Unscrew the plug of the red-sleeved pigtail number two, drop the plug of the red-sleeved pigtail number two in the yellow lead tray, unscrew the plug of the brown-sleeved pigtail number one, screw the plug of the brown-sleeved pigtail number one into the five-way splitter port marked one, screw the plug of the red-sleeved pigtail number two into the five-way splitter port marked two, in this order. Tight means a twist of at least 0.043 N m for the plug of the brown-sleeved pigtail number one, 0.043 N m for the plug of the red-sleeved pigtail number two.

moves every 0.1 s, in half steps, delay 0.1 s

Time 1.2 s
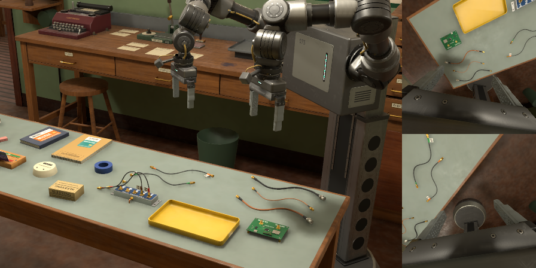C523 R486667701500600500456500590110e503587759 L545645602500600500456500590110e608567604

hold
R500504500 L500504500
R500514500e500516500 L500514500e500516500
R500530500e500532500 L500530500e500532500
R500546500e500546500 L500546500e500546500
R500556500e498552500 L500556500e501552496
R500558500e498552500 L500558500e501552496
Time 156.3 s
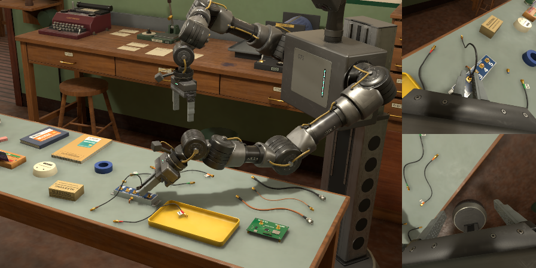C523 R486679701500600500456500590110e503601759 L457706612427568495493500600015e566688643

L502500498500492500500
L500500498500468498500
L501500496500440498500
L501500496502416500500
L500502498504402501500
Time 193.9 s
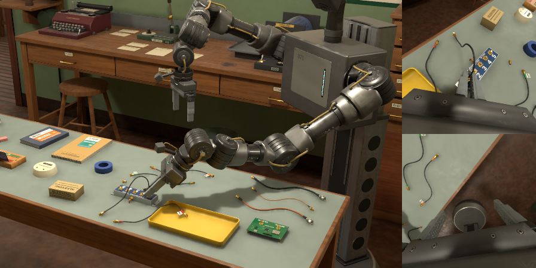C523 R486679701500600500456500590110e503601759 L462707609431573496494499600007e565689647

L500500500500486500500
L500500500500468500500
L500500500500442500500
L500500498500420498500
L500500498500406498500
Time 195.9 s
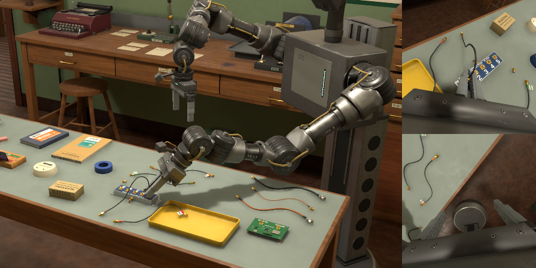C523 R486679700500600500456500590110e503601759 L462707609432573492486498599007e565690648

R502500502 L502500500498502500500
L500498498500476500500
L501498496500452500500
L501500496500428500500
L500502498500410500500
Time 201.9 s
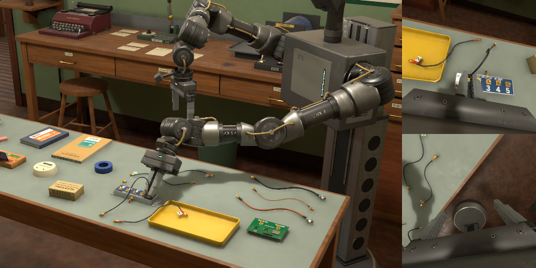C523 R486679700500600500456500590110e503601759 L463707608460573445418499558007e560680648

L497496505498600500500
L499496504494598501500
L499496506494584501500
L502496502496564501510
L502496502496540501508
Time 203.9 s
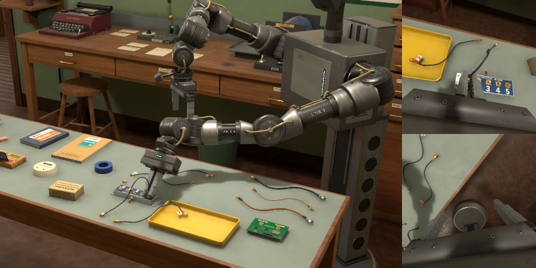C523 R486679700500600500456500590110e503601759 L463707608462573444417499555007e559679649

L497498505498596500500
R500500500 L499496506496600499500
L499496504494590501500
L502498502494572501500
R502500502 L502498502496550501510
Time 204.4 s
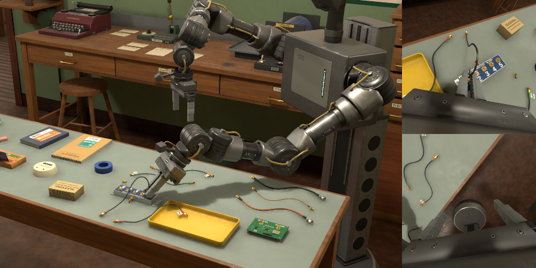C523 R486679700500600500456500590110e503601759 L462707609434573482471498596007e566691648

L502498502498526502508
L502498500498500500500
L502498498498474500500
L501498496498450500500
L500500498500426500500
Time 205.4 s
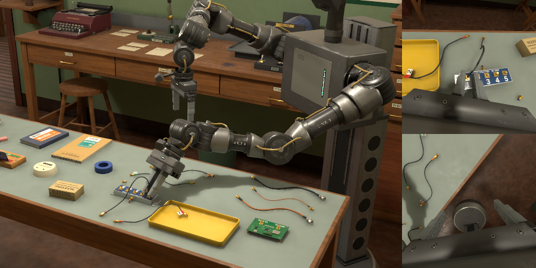C523 R487679701500600500456500590110e503602759 L463707608458573446420499560015e557676651

L504496499500470500500
L502500502500496500500
L499500504500522498500
L497500505500546498500
L496500507500572500500
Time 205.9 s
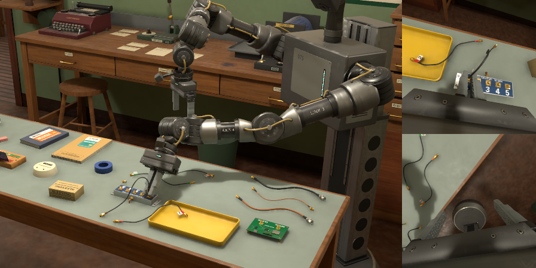C523 R486679700500600500456500590110e503602759 L463707608466573441413499549007e555672653

L496500507500590500500
L499498506498598500500
L499498506496596499500
L501498506494582501500
L504498503496562501500
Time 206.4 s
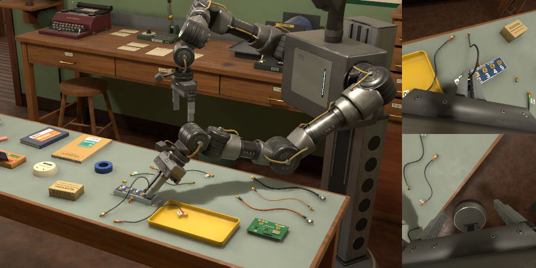C523 R487679701500600500456500590110e502602759 L462707609434573483473498596007e566691648

L504498503496534501500
hold
L502500500498504500500
Re504492499
hold
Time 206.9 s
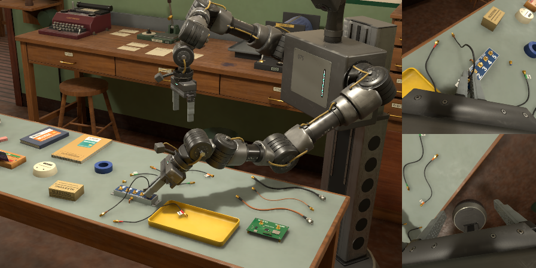C523 R486679701500600500456500590110e503602759 L462707609431573496493500600007e565689648

hold
hold
hold
L504498501500500500510
L504498501500496500508
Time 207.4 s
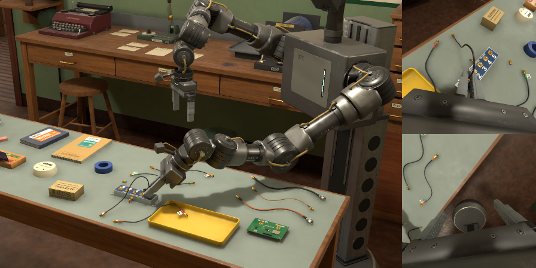C523 R486679701500600500456500590110e503601759 L462707609431573496494499600007e565689648

L502498498500480500500
L502498498500462500500
L500500498500436500500
L500502498500416498500
L500502498500402498500
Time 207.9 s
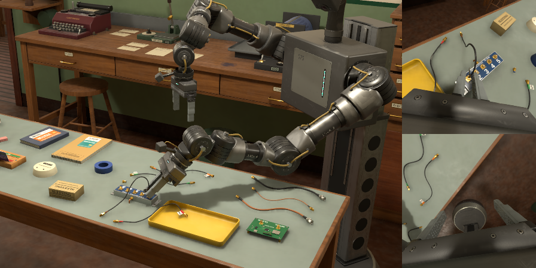C523 R487679700500600500456500590110e503601759 L462707609435573480470499595015e567692648

L503500496500400500500e447412509
L506498493500412500500
L508496493498434500485e446404542
R500500500 L507496497500462500500e467438532
L504498499500488500500
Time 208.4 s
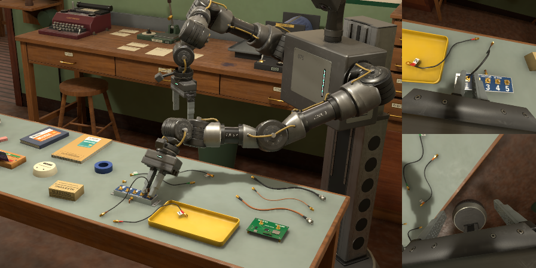C523 R486679701500600500456500590110e503601759 L463707608467573440412499548015e555671653

L500500502500514500500
L497500504500538500500
L497500505500566498500
L496500507500588500500
L497498505498600500500
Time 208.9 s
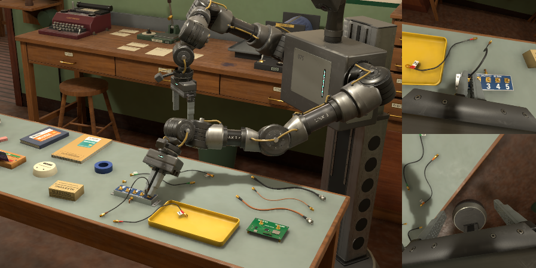C523 R487679700500600500456500590110e503601759 L463707608452574452428499569007e564686645

R500500502 L499498504496600501500
L499498506494586501500
L502498502496566501510
L502500502496538499508
hold
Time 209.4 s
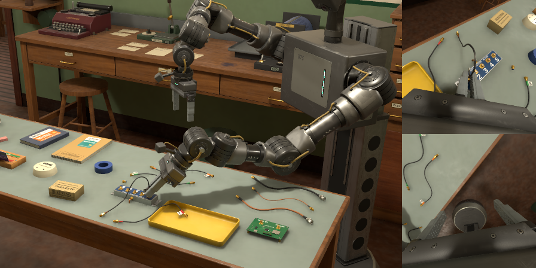C523 R486679700500600500456500590110e503601759 L462707609432573492487498599007e566690647

L500498498498488500500
L501498496500466502500
R500500500 L501500496500438500500
L503502496500416500500
L500500498500404498500
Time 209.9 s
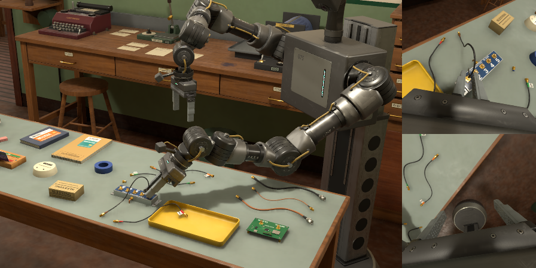C523 R487679700500600500456500590110e503601759 L462707609436573477466499594015e567691646

L502502498500398498500
L505498495498410500500
L507496495498428500484
L505496497500456500500
L502496500500482500500
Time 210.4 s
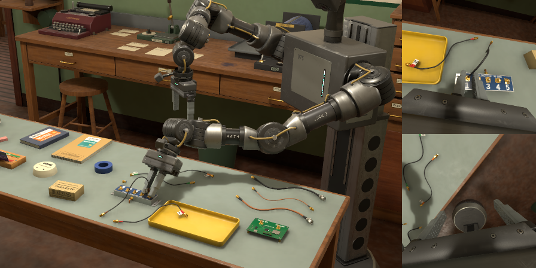C523 R486679701500600500456500590110e503601759 L463707608464573442415499552015e557675651

L500500502500510500500
L500500502500534500500
L497500505500562500500
R502498500 L496500507500586500500
L497500505498598500500
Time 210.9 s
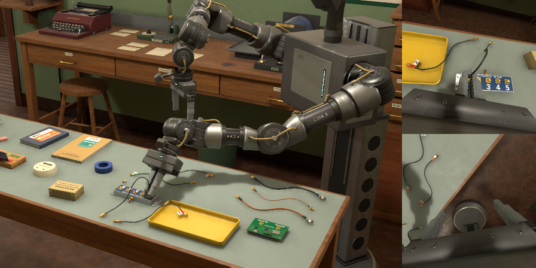C523 R486679700500600500456500590110e503601759 L463707608454573450426498567007e563685646

L499498506496600499500
L499498506494588499500
L502498502496570501510
L502500502496544501508
hold
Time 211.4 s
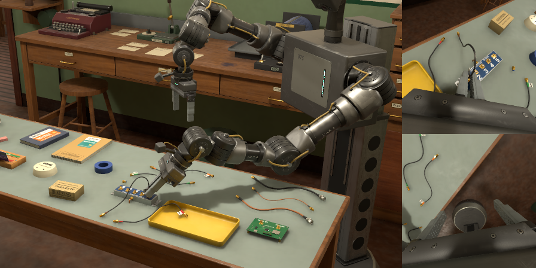C523 R486679701500600500456500590110e503601759 L462707609432573491485498599010e566690647

L502500500498494500500
R500500500 L500498498500472500500
L501500496500444500500
L501500496500420498500
L502500498502406498500
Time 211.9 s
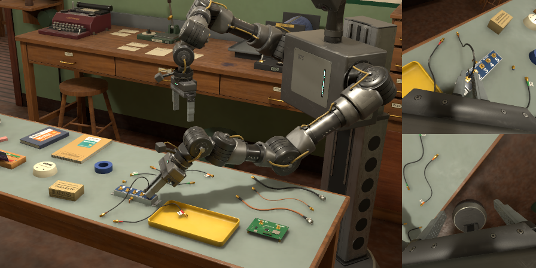C523 R486679701500600500456500590110e503601759 L462707609434573483475499597015e567691647

L502500498502400500500
L505500495500406500500
L505498495498424500500
L505496497498450500485
hold
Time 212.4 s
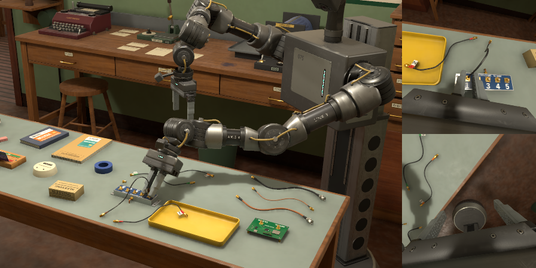C523 R486679701500600500456500590110e503601759 L463707608463573443416499554015e557675651

L502498500500504498500
L500498502500528498500
L497500505500554500500
R502498500 L496500507500578500500
L496498507500594500500
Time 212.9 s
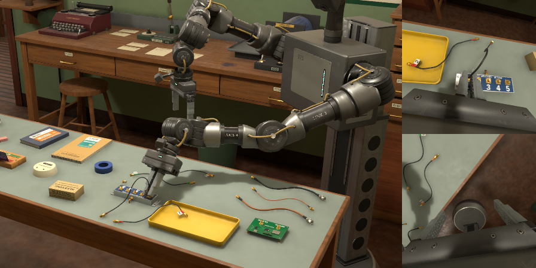C523 R486679700500600500456500590110e503601759 L463707608459573446419499559007e559678649

L499498506498598500500
L501498504496592501500
L501498504494574501500
L502498502496552501500
L502498502496528499500
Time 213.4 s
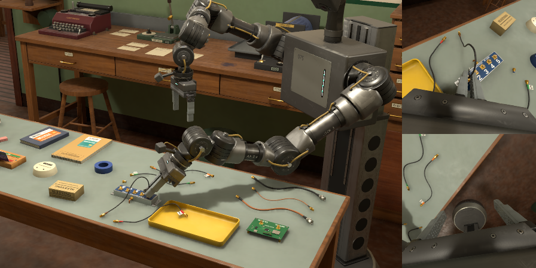C523 R486679701500600500456500590110e503601759 L462707609432573491486499599007e565690648

hold
hold
hold
L502498500500500500510
L502498500500496500508
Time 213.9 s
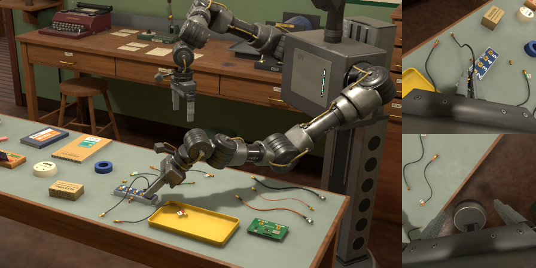C523 R486679700500600500456500590110e503601759 L462707609432573496494500600007e565689647

L502498498500480500500
L502498498500462500500
L500500498502436500500
L500500498502416500500
L500502498500404500500
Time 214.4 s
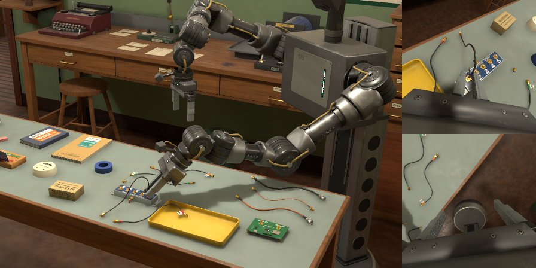C523 R486679700500600500456500590110e503601759 L462707609436573476463499593015e566691646

L503502496500400500500
L505498495498414500500
L507496495498432500485
L505496497500460500500
L504498499500484500500
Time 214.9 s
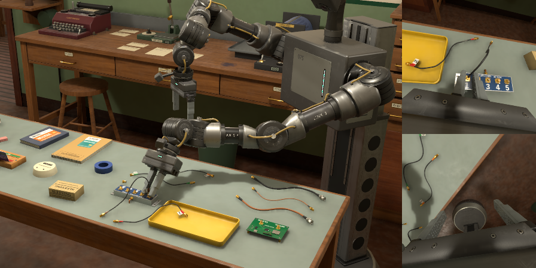C523 R486679701500600500456500590110e503601759 L463707608467573440412499548015e554670654

L502500500500512498500
L498500502500534498500
L497502505500562498500
L496500507500584500500
L497500505498598500500
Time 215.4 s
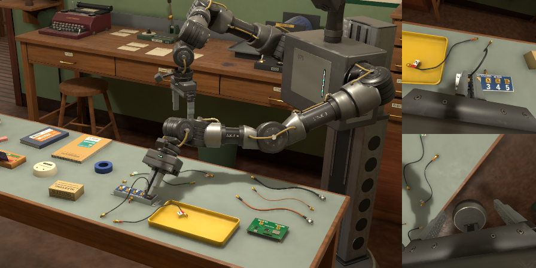C523 R486679700500600500456500590110e503601759 L463707608454573451426499568007e563685647

L499498504496598499500
L499498506496588501500
L502500502496570501510
L502500502496546501508
hold
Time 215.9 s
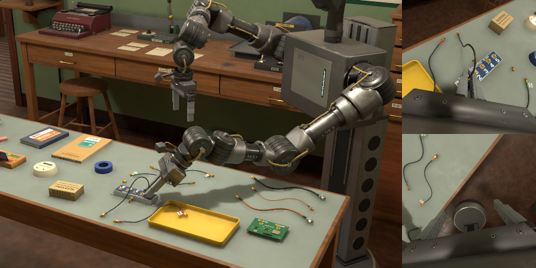C523 R486679701500600500456500590110e503601759 L462707610432573493489498599014e565689648

L502498498498492500500
L501498496500470500500
L501500496500444500500
R500500502 L500500498500422498500
R500500502 L500500500500406498500
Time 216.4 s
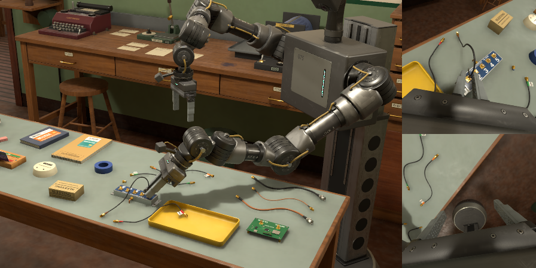C523 R486679700500600500456500590110e503601759 L462707609434573484475499597015e566691648

L502502498500402500500
L505502495500408500500
L506498493500424500500e440396545
L507496497500448500485e454414544
L504496499
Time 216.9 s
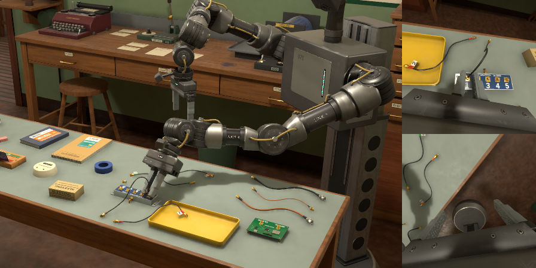C523 R486679701500600500456500590110e503601759 L463707608465573442414499550015e555672653

L502498502500502500500
L500498502500526498500
L497500504500550500500
L497500505500576500500
R502498500 L497498505498592500500
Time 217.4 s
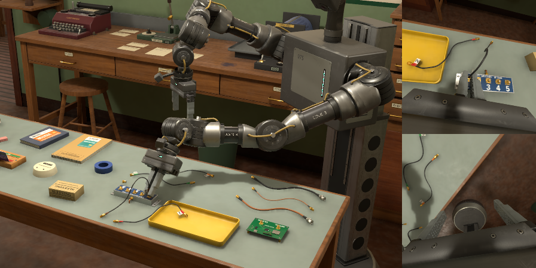C523 R486679700500600500456500590110e503601759 L463707608460574445419499558007e558678649

L497498505496598499500
L499498504496594501500
L501498504496578501500
L502498502496556501510
L502498502496528499508
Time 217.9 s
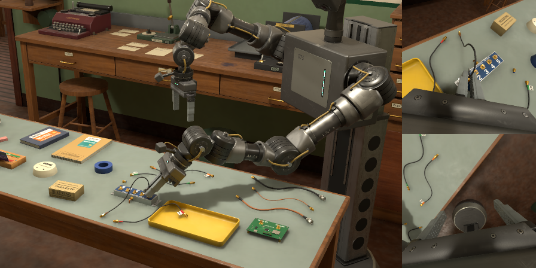C523 R486679701500600500456500590110e503601759 L462707609432573491485498599007e565690648

L502498500498504500500
L500498498498478500500
L500500498500456500500
L500500498500432500500
R500500502 L500500498500412500500
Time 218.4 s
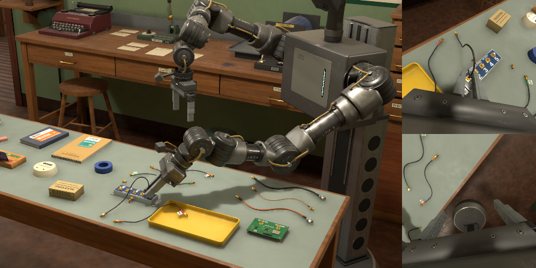C523 R486679700500600500456500590110e503601759 L462707609434573483474499597015e567691647

L500502498500400498500
L503502496500400500500
L505498495498416500500e440400534
L507496495498440500485
L505496495500468500500
